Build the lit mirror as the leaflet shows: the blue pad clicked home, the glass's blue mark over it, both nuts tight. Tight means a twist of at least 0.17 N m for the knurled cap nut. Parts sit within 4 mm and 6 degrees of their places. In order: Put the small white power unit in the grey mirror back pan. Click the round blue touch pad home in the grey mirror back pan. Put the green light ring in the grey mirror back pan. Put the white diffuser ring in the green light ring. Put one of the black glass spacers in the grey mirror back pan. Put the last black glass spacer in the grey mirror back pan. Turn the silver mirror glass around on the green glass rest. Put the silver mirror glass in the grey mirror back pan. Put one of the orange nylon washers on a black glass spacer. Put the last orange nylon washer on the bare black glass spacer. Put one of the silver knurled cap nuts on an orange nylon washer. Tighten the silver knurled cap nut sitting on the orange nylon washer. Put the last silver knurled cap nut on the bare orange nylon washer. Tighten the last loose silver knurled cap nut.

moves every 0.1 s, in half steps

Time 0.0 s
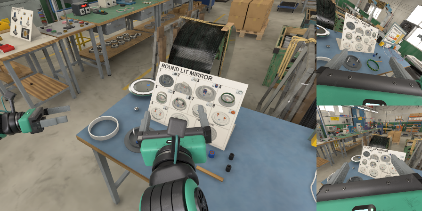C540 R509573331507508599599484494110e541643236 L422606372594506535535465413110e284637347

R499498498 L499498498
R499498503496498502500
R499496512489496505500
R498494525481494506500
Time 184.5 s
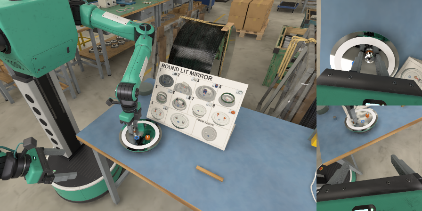C540 R421643345559566547562500422110e301572318 L469661401500600500531500595032e483582491

L501498502499384498500
L499498503499384498500
L499498503498384501500
L499498503497386499500
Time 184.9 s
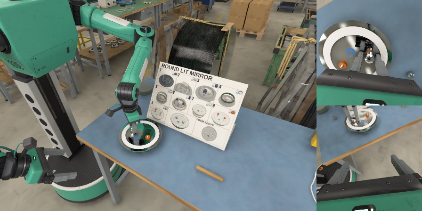C540 R421643345559566547562500422110e301572318 L469661401500600500451500587032e483586492

L499498503499386498500
L497500503500384500500
L499498503499384498500
L499498503499384498500
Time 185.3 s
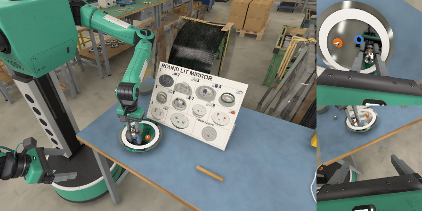C540 R421643345559566547562500422110e301572318 L469661401500600500403500523032e482590493

L499498503499384498500
L499500503500384500500
L499498503499386498500
L499500503499386498500
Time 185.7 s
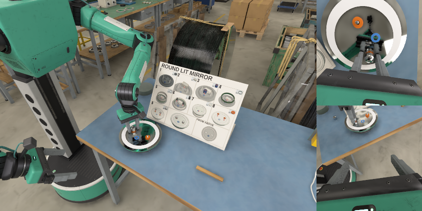C540 R421643345559566547562500422110e301572318 L469661401500600500412500452032e480594494

L499498503499384498500
L499500503500384500500
L499498503499384498500
L499498503501384497500
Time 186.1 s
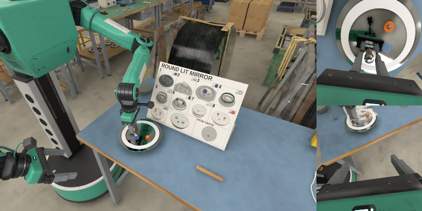C540 R421643345559566547562500422110e301572318 L469661401500600500476500403032e478600495

L499498503499384498500
L497500503500392500500
L499498503500432500500
L499498503500474500500
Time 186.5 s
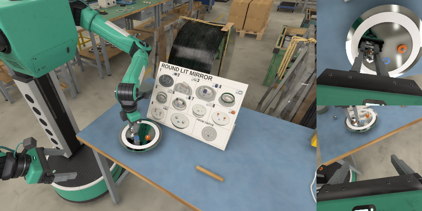C540 R421643345559566547562500422110e301572318 L469661401500600500554501416032e476605495

hold
hold
L498498501500546500494
L498496501500592500500
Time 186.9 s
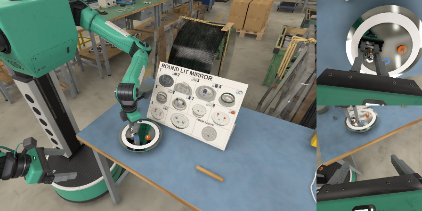C540 R421643345559566547562500422110e301572318 L469661401500600500553500416032e476604495

L501496502500614500500
L500498504501616502494
L501498502501616502500
L501498502501616502494
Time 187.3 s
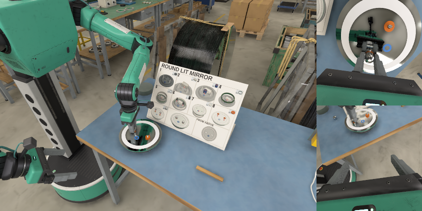C540 R421643345559566547562500422110e301572318 L469661401500600501466501406024e479598494

L501498502498616501500
L501498502498616501500
L501498502500614500500
L501498502501614502500
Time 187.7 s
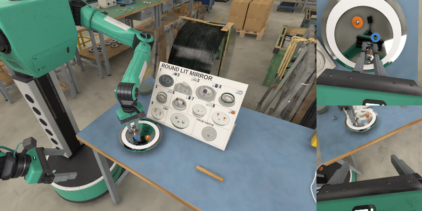C540 R421643345559566547562500422110e301572318 L469661401501600500408500462023e481593494

L501498502501616502500
L501498502500616500500
L501498502500616500500
L501498502500612500500
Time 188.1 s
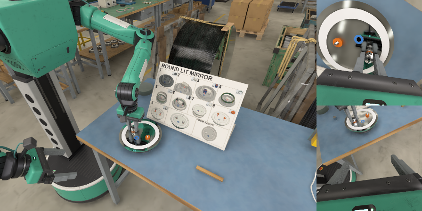C540 R421643345559566547562500422110e301572318 L469661401500600500409500542024e482588493

L499498503500466500500
hold
hold
hold
